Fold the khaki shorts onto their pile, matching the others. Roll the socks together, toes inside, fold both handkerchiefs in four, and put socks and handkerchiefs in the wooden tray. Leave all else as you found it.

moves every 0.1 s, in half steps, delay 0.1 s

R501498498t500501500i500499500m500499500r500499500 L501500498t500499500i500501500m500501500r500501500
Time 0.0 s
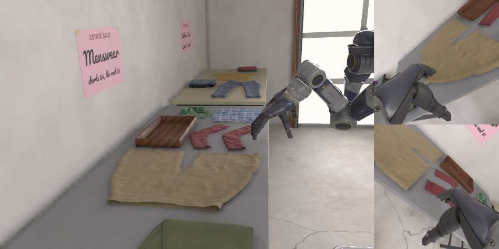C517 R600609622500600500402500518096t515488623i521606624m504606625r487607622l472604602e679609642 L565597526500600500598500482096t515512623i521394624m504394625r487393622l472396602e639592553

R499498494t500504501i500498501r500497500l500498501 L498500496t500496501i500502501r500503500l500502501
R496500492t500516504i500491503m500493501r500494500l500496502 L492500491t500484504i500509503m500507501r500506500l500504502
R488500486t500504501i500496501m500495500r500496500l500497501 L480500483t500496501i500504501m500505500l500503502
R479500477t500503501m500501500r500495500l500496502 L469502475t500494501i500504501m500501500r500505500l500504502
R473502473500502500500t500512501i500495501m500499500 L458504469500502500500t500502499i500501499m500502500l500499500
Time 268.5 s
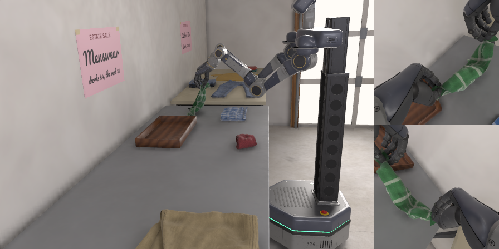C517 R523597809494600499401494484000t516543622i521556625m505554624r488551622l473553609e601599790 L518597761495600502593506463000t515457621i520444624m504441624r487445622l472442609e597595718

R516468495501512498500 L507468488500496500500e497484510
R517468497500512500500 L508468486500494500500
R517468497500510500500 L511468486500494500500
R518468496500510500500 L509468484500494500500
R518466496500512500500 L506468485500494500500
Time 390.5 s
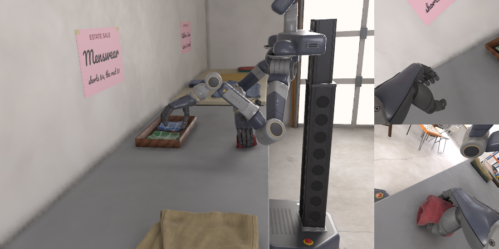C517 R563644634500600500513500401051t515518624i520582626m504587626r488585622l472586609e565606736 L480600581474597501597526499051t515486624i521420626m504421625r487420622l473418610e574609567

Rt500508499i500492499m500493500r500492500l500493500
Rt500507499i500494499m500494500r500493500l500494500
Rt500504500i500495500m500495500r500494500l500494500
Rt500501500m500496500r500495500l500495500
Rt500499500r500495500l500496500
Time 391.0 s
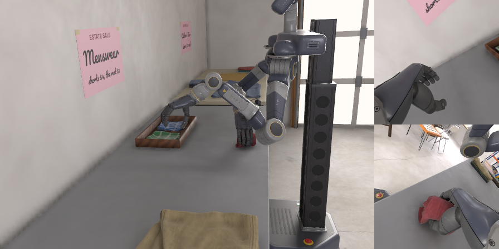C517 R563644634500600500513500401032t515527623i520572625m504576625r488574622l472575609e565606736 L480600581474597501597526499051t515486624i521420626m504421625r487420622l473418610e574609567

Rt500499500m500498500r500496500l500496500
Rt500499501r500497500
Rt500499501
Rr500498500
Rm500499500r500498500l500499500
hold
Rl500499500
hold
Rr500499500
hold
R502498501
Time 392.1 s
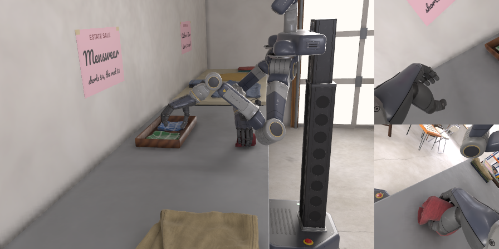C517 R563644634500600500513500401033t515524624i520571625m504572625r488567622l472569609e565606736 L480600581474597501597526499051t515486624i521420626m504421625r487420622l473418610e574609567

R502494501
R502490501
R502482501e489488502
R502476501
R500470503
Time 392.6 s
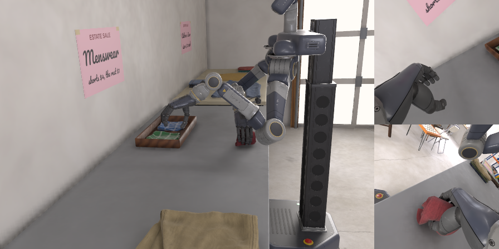C517 R563641634500600500513500401032t515524624i520570625m504572625r488567622l472569609e564604736 L480600581474597501597526499051t515486624i521420626m504421625r487420622l473418610e574609567

R499468504l500499500
R499468504500502500500
R496468505500504500500
R495468506500504500500
R494470508499506502500
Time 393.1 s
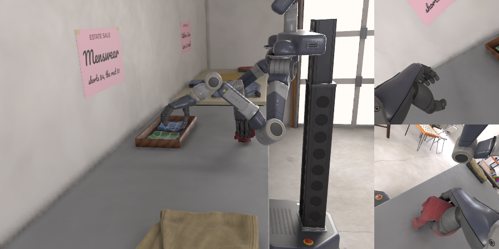C517 R562632635500600500511500401032t515524624i520570625m504572625r488567622l472568609e561601735 L480600581474597501597526499051t515486624i521420626m504421625r487420622l473418610e574609567

R493470510
R491472508500504500500
R492476507500504500500
R492480507500504500500
R495486506
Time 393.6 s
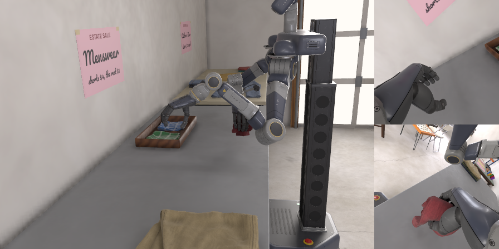C517 R559625637500600500507500400032t515524624i520570625m504572625r488567622l472568609e559599736 L480600581474597501597526499051t515486624i521420626m504421625r487420622l473418610e574609567

R499492504500502500500
hold
hold
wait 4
R499496504500502500500
R496494509500506500500
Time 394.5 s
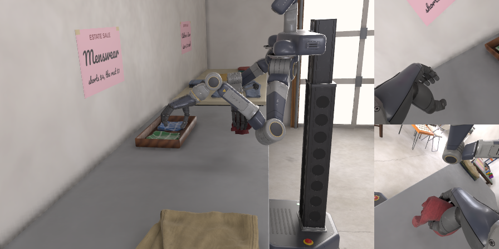C517 R559624638500600500506500400032t515524624i520570625m504572625r488567622l472568609e558598737 L480600581474597501597526499051t515486624i521420626m504421625r487420622l473418610e574609567

R490492517499512502500
R484490525499518502500e508500526
R479488532499524502500e510500530
R475486534497526500500e515502531
R472488534497526500500
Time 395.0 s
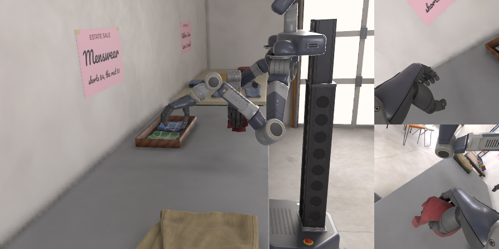C517 R554621644499600499489499401032t515524624i520570625m504572625r488567622l472568609e561598743 L480600581474597501597526499051t515486624i521420626m504421625r487420622l473418610e574609567

R471488536500526500500
R469488535500526500500
R469488532499526502500
R469488532499526502500
R466490532499526502500
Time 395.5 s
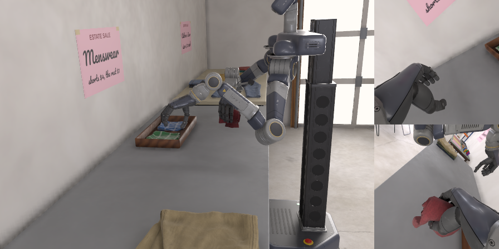C517 R546619652499600498467497406032t515524624i520570625m504572625r488567622l472568609e565599749 L480600581474597501597526499051t515486624i521420626m504421625r487420622l473418610e574609567

R465492531499526502500
R466492529497526500500
R464494528497528500500
R463496527499526502500
R463496527499526502500e506496509
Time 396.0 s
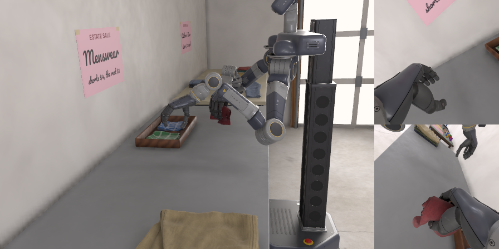C517 R535616660497600496444495417032t515524624i520570625m504572625r488567622l472568609e568600752 L480600581474597501597526499051t515486624i521420626m504421625r487420622l473418610e574609567

R463498527499526502500e504496508
R459500525500526503500e502500504
R457500525499526504500e502502501
R457498525499526504500
R455498527498526503500
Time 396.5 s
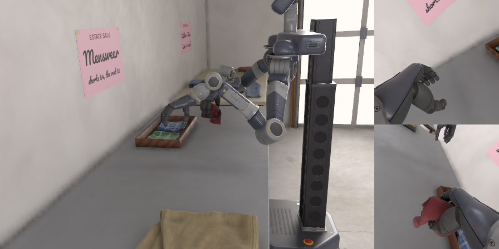C517 R523616667494600496425493434032t515524624i520570625m504572625r488567622l472568609e570600754 L480600581474597501597526499051t515486624i521420626m504421625r487420622l473418610e574609567

R452498524498526503500
R452498524500526503500
R453498523500526503500
R451498523498526503500
R449500522498526503500e488492493
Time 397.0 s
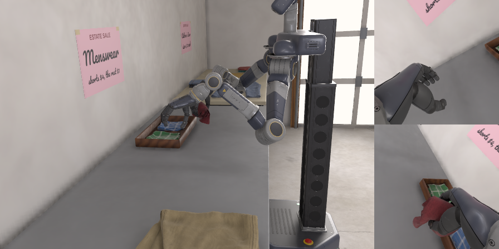C517 R508616675491600497410491458032t515524624i520570625m504572625r488567622l472568609e568600752 L480600581474597501597526499051t515486624i521420626m504421625r487420622l473418610e574609567

R449500522499528504500e483488493
R449498522499528504500
R449498522499526504500
R447498521499526504500
R447498521498526503500
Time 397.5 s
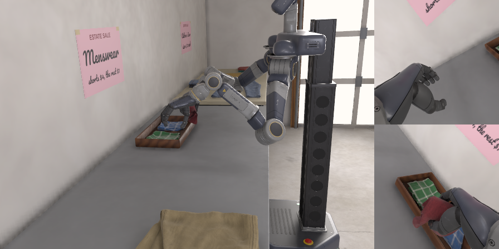C517 R494616680488599498403488480032t515524624i520570625m504572625r488567622l472568609e564598749 L480600581474597501597526499051t515486624i521420626m504421625r487420622l473418610e574609567

R449498519498524503500
R447500518500522503500e477482483
R446504520500520503500e477480483
R446508520500518503500e481484481
R447512518500516503500e484488478
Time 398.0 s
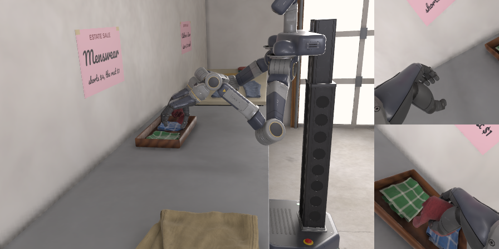C517 R478617685486599501401486502032t515524624i520570625m504572625r488567622l472568609e559594744 L480600581474597501597526499051t515486624i521420626m504421625r487420622l473418610e574609567

R447516515499514504500e484488478
R447520515499514504500
R448520516502514504500
R455518514500514503500
R463514510500512503500
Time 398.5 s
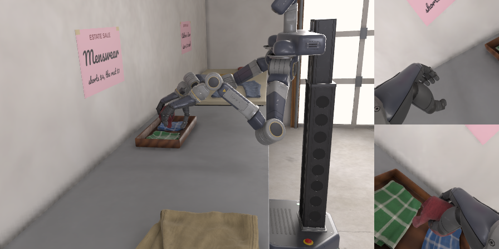C517 R463622690484599503403484517032t515524624i520570625m504572625r488567622l472568609e554590737 L480600581474597501597526499051t515486624i521420626m504421625r487420622l473418610e574609567

R474508508500508503500
R485506507
R495502504499502502500
hold
hold
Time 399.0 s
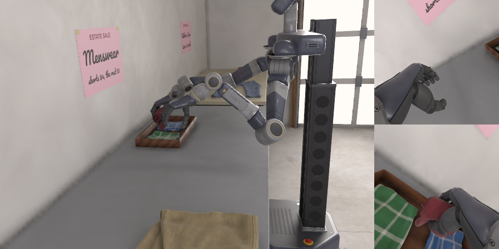C517 R456625691483598504404482523032t515524624i520570625m504572625r488567622l472568609e552589733 L480600581474597501597526499051t515486624i521420626m504421625r487420622l473418610e574609567

hold
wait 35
R502500501
R502504501
R503508502
R504512501
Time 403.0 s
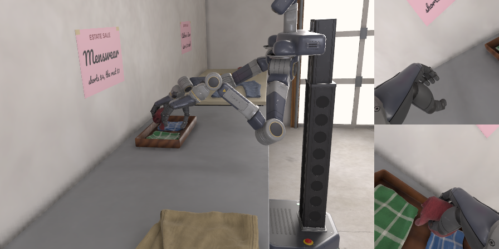C517 R456626691483598504404482523032t515524624i520570625m504572625r488567622l472568609e552589733 L480600581474597501597526499051t515486624i521420626m504421625r487420622l473418610e574609567

R504516501
R504518501
R504518501
R506518499
R508518499
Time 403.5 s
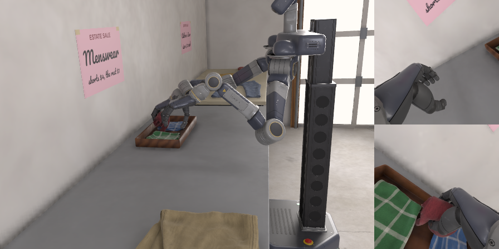C517 R456631691483598504404482523032t515524624i520570625m504572625r488567622l472568609e553592732 L480600581474597501597526499051t515486624i521420626m504421625r487420622l473418610e574609567

R514514498
R517510497500500503500
R518510499
R520510497e506506509
R520510497
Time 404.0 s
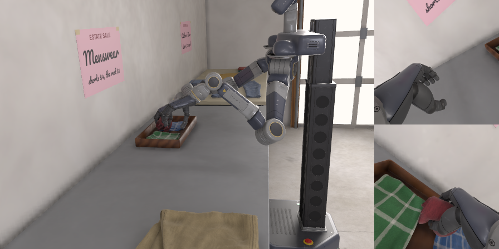C517 R460635690482598504405481523032t515524624i520570625m504572625r488567622l472568609e555595734 L480600581474597501597526499051t515486624i521420626m504421625r487420622l473418610e574609567

R520508497500500503500
R521508498
R520508497
R520508497
R518510499
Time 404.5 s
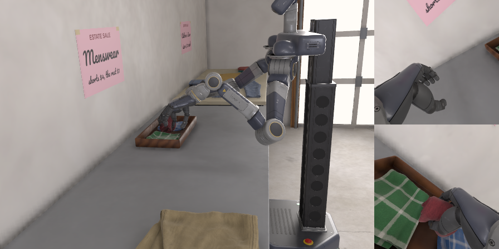C517 R465638689480598505405480523032t515524624i520570625m504572625r488567622l472568609e558598735 L480600581474597501597526499051t515486624i521420626m504421625r487420622l473418610e574609567

R518510499500500503500
R517510497
R514506498500500500500
R511504498
R508504499
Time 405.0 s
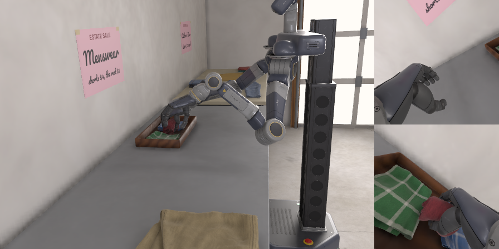C517 R469640688480598505405479523032t515524624i520570625m504572625r488567622l472568609e560601736 L480600581474597501597526499051t515486624i521420626m504421625r487420622l473418610e574609567

hold
hold
hold
R499498502500500497500
R499498502498500493500t500499500i501500500r500501500l500501500
R499500502497500490500t500494500i501505500m500504500r500507500l500508501
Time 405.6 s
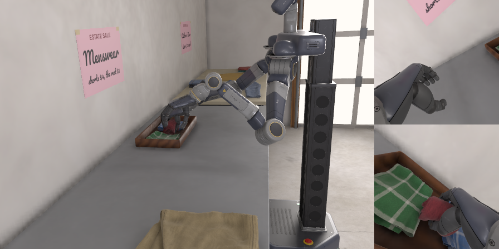C517 R469641688481598505405480523032t515524624i520570625m504572625r488567622l472568609e560601736 L480600581474597501597526499051t515486624i521420626m504421625r487420622l473418610e574609567

R499500502499500492500t500495500i500504500m500502500r500508500l500509500
R499498502498500493500t500489500i500511500m500509500r500512500l501512500
R498500503498500493500t500497500i500503500m500503500r500505500l500506499
R498500503498500493500t500492500i500508500m500508500r500509499l500509500
R499498502498500493500t500497500i500502500m500502500r500504499l500504500
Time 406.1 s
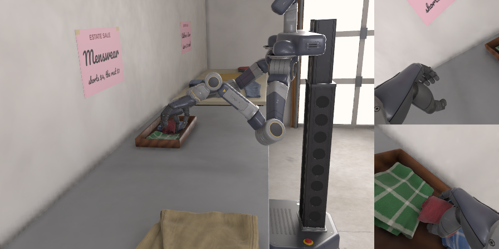C517 R468641688489599503403488523050t515515625i521579625m504579625r488578622l473580610e558599735 L480600581474597501597526499051t515486624i521420626m504421625r487420622l473418610e574609567

R500498503499500494500t500493500i500507500m500506500r500507500l500506500
R500498503499500494500t500497500i500503500m500503500r500503500l500502500
R499500502499500494500t500494500i500506500m500506500r500506500l500504499
R499500502499500494500t500497500i500503500m500503500r500503500
R502500501498500496500t500495500i500505500m500505500r500505500l500505498
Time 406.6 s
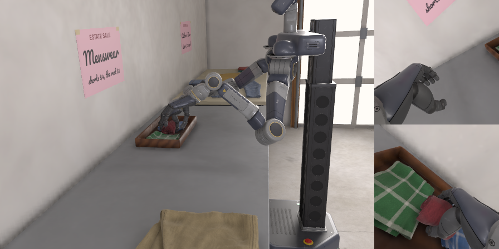C517 R468641688495600502403494523063t515508625i521586625m504586625r488586622l473588609e556597733 L480600581474597501597526499051t515486624i521420626m504421625r487420622l473418610e574609567

R500498503498500496500t500496500i500504500m500504500r500504500
R500498503498500496500t500495500i500505500m500505500r500505500l500503499
R500498500498500496500t500496500m500504500r500504500l500503499
R502498501500500497500t500496500i500504500m500504500r500504500l500503499
R502498501t500496500i500504500m500504500r500504500l500504498
